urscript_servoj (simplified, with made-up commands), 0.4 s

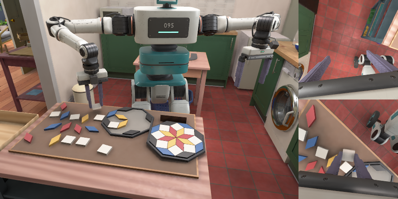R joints 102 89 -116 131 -99 79 24, 305 -365 54, 0 0 -100, -32 95 0, 41. L joints 115 81 -107 123 -82 94 -127, 350 360 167, 0 0 -100, 20 -98 0, 128. Torso joints 256. Base. Camera 1180 -199 545, -88 9 -48, 10 100 1
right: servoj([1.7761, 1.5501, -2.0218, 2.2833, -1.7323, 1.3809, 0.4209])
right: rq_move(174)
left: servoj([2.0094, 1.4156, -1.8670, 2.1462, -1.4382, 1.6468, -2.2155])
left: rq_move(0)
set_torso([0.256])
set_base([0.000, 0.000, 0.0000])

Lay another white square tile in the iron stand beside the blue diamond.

right: servoj([1.8340, 1.2125, -2.1068, 2.1600, -1.6569, 1.2747, 0.4769])
right: rq_move(184)
left: servoj([2.0277, 1.4148, -1.8833, 2.1463, -1.4347, 1.6463, -2.2157])
set_torso([0.255])
set_base([0.000, 0.000, -0.0003])
